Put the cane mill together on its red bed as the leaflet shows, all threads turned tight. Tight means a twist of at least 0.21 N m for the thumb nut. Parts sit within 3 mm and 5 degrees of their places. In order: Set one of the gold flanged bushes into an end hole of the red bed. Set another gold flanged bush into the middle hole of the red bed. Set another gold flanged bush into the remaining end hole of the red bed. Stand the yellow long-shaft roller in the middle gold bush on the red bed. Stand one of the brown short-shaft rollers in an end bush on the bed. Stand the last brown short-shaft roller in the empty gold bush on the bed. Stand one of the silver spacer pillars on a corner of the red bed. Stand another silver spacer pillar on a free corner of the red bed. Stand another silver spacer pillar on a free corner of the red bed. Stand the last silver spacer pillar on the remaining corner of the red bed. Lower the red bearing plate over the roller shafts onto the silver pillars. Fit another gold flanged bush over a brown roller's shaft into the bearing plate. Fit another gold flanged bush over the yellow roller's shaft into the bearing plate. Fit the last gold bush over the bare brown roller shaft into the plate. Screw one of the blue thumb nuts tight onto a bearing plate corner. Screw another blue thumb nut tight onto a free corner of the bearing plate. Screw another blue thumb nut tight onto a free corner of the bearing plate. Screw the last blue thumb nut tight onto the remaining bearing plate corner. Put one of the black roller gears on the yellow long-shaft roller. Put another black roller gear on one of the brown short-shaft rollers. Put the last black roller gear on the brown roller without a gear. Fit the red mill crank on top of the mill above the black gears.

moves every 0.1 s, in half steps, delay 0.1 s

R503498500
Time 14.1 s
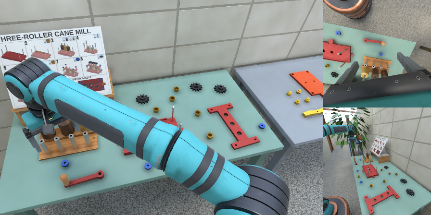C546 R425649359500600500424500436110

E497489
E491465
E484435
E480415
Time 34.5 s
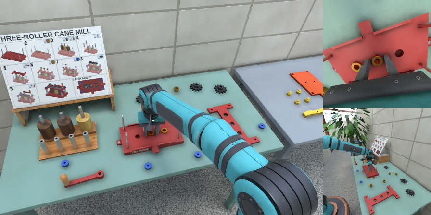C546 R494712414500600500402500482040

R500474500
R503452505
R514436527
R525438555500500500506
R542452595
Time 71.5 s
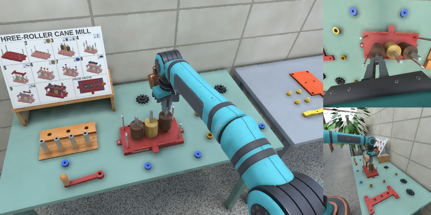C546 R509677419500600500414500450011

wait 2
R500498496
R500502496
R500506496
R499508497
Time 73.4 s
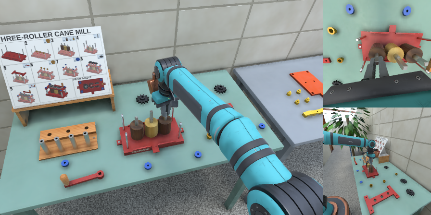C546 R509683419500600500414500450011

hold
hold
hold
hold
hold
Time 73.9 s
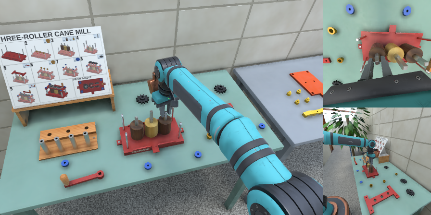C546 R509683419500600500414500450022

R501474498
R498450496
R487430495
R471426490
R438436483
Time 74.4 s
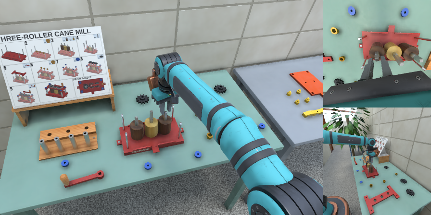C546 R508678419500600500414500450022

R407450476500500500515
R375470469
R356486465
R344498462
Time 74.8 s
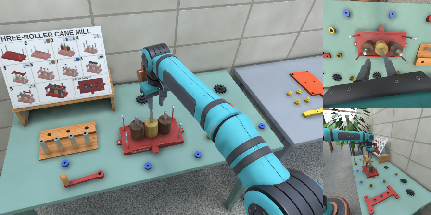C546 R496669416500600500414500450037

R339506462
R340512460
R340520460
R340526460
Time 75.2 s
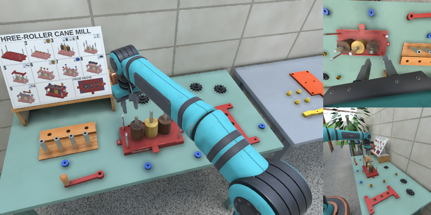C546 R470669410501600500414501450037

R342534461
R353542466
R368550468
R391560473
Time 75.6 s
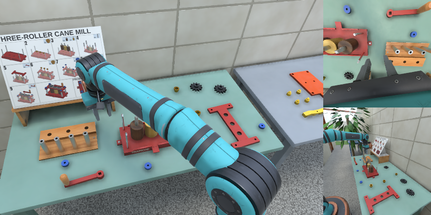C546 R444674404501600500414501450037

R414568478
R442570485
R466564492
R484544495
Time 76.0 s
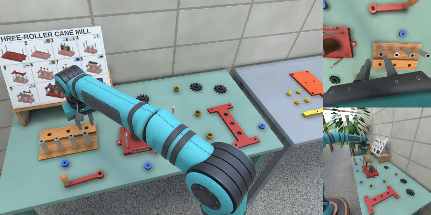C546 R428685400501600500414501450037

hold
hold
hold
R503498499
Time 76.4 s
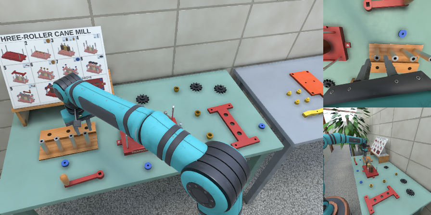C546 R426691400500600500414500450037

hold
hold
hold
R504498500
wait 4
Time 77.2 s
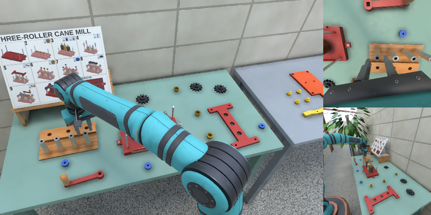C546 R426691400500600500413500450037

R502510501
R502524501
R503536499
R503538499
R501530498
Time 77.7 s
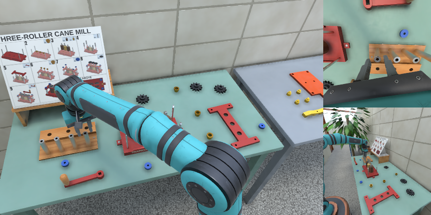C546 R426695400500600500413500450037

R501522498
hold
hold
hold
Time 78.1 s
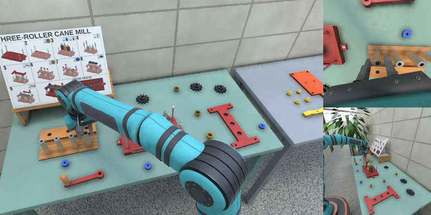C546 R426699400500600500414500450037

R503498499500500500463
hold
hold
hold
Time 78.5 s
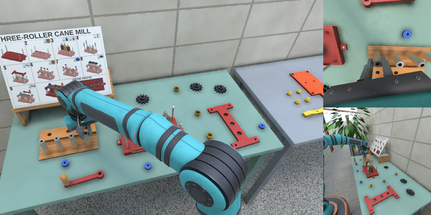C546 R426699400500600500414500450019

hold
hold
R502470501
R503442502
R515406506
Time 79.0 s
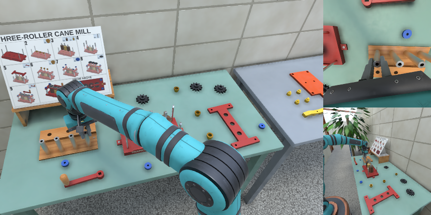C546 R426696400500600500414500450019

R530388513
R556382528
R580390542
R608402556
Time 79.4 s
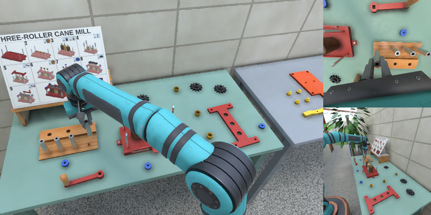C546 R432681403500600500413500450019

R629416565
R634432568
R627448564
R600474551
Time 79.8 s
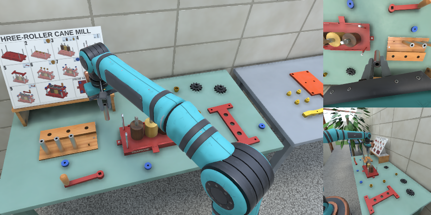C546 R451668413500600500413500450019

R571498537
R540508519
hold
R506498501
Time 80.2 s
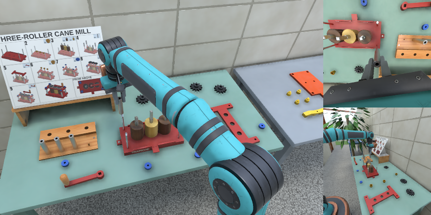C546 R462667419500600500414500450019

R503496499
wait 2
R501498498
R501502498
R501506498
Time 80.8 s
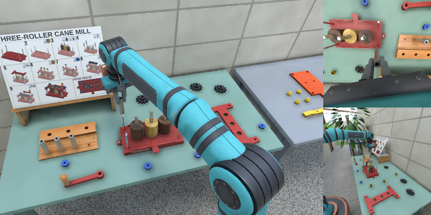C546 R463667419500600500414500450019

R501510498
R501510498
R501510498
R501508498
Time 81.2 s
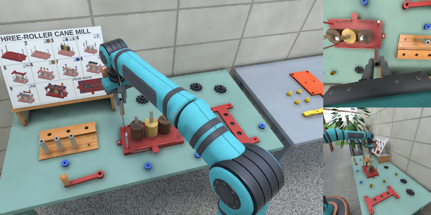C546 R463669419500600500413500450019

hold
hold
hold
hold
R501516498
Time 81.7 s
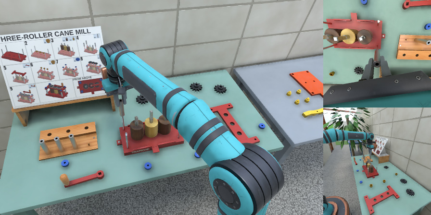C546 R463670419500600500414500450019

R501538498
R501560498
R501572498
R501578498
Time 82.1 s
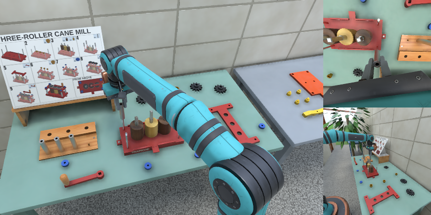C546 R463677419500600500414500450019

R504580498
R503574499
R503566499
R503548499
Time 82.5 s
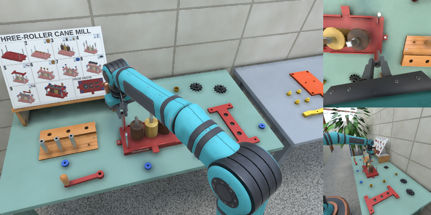C546 R463690419500600500414500450019

R503530499
R503514499
hold
hold
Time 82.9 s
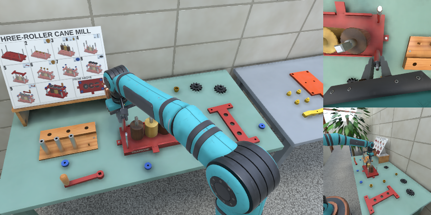C546 R463696419500600500414500450019

hold
R501496498
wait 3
R503498499500500500512
hold
hold
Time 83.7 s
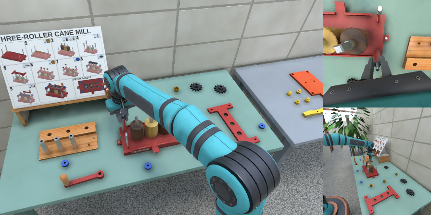C546 R463696419500600500413500450030

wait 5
R499496497
R498496496
hold
R499498497
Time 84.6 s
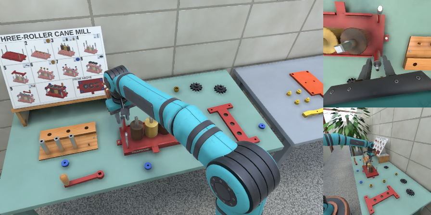C546 R463696419500600500413500450031

hold
hold
R503476499
R501452498
R498424496
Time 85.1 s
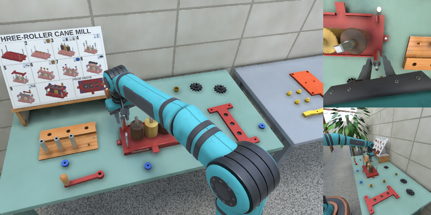C546 R463694419500600500414500450031

R488414493
R471416486
R451428476500498500506
R428448465
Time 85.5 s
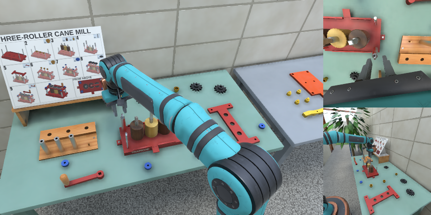C546 R460681418500600500413500450031

R406470455
R386494445
R370512437
R362526435
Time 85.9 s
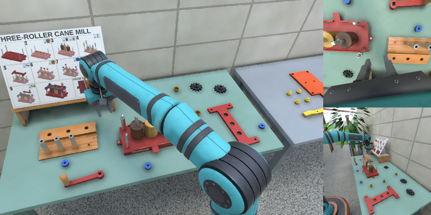C546 R445677411501600500414501449037

R360534434
R372544438
R386548444
R418552458
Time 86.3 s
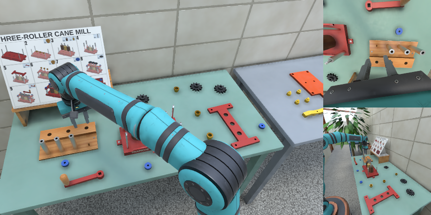C546 R422683401501600500414501449037

R446550473
R473536486
hold
hold
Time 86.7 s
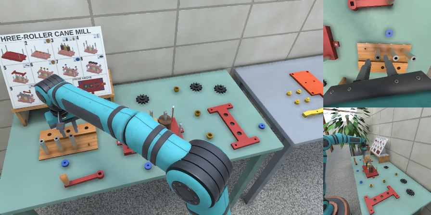C546 R413691396501600500414501449037

R501498498
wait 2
R503510499
R502522501
R502534501
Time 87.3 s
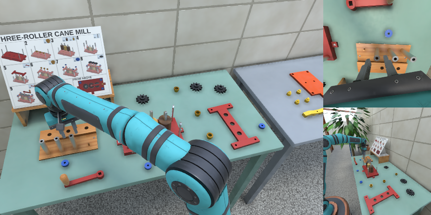C546 R412691396500600500414500449037

R502538501
R503532499
R503522499
R503510499
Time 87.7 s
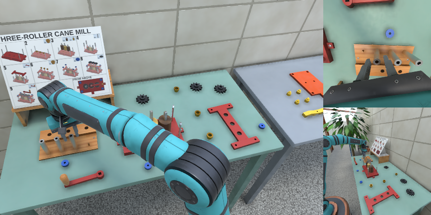C546 R412698396500600500414500449037

hold
hold
R503498499502502501463
hold
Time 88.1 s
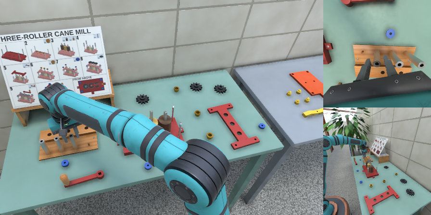C546 R413699396500600500414500449037

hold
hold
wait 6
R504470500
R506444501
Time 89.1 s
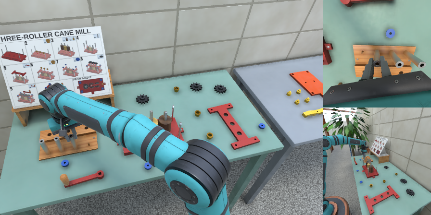C546 R413699396500600501413500450019

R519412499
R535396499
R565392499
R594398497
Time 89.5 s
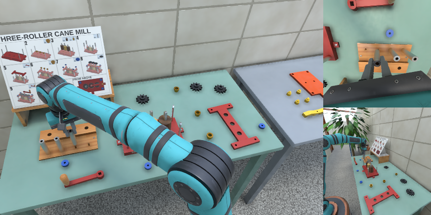C546 R415689396500600501413500450019

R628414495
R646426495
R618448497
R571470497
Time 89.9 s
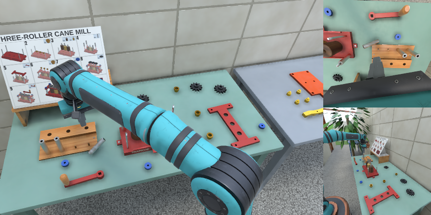C546 R432674396500600501413500450000

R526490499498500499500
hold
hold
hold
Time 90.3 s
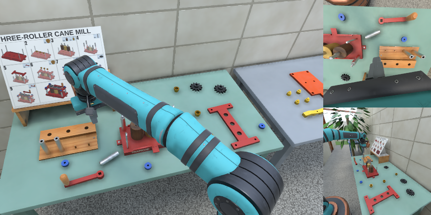C546 R441670395500600500413500450000

R503498499500500500540
R501498498500500500540
R501498498500500500540
R501498498500500500540
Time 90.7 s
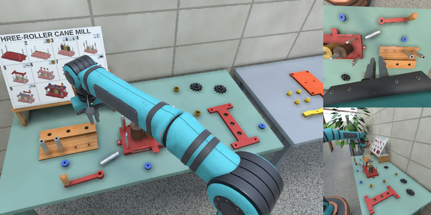C546 R441670395500600500413500450021

R503498499500500500540
R503498499500500500540
R503498499500500500530
hold
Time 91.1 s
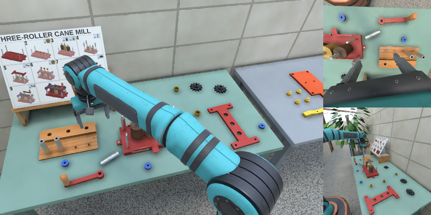C546 R441671395500600500413500450101

hold
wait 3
R502492492500492500500
R504492481498482499500
R506506471497464498500
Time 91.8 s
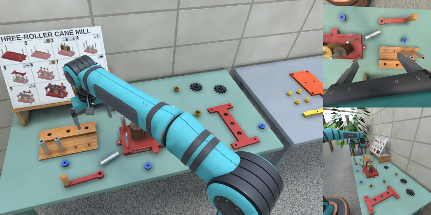C546 R441670395500600500414500448110

R509528463493448496460
R510546461493432493460
R512552460492420491460
R511552463493414490460
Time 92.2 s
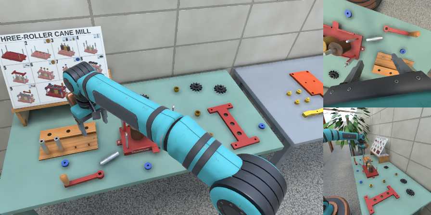C546 R442675389504600497433500425069

R511550466494412489474
R511550468494412487500
R510550469496412486500
R511550474498412486500
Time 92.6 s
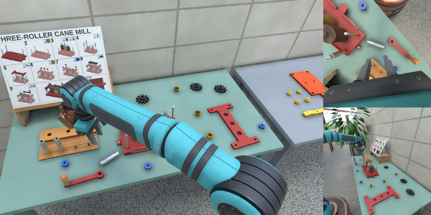C546 R444684384512599498477500403036

R508550476500412488500
R509554480502410488500
R508560483503412488500
R505570487504416489500
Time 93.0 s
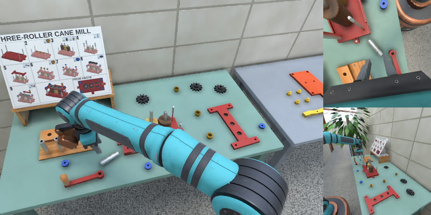C546 R445693380518598505527500404036

R503574491506426489500
R503574495504446493500
R502566497502470497500
R503544500
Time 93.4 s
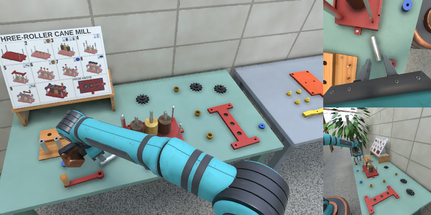C546 R445706379520597516563500423036

hold
hold
R501500498
hold
hold
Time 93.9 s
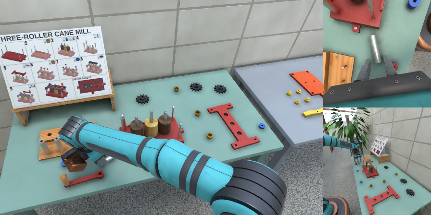C546 R445709379520597516564500424036

hold
R503506500
R504516501
R504528501
R503534500
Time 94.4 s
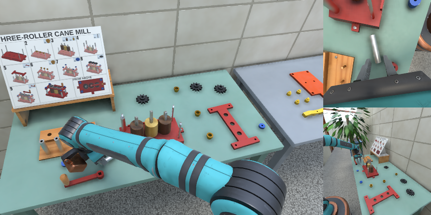C546 R445710379520597516564500423036

R503530500
R501520498
hold
hold
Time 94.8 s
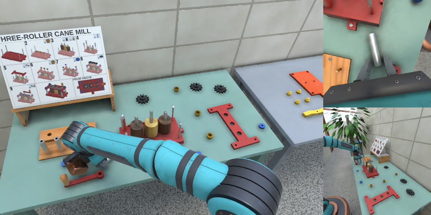C546 R445716379520597516564500423036

hold
R503498500500500500464
hold
hold
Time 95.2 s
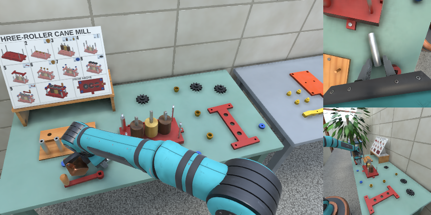C546 R445716379520597516564500423021

hold
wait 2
R503474500
R501450498499504502500
R501430498494518510500
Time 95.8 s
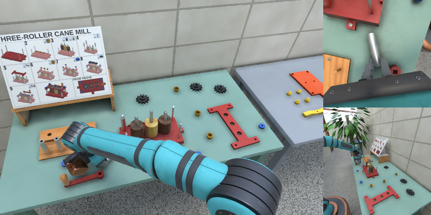C546 R445715379520597516564500423019

R501426496489534519500
R502432497483548528500
R502438497481554533500
R503444499483558536500
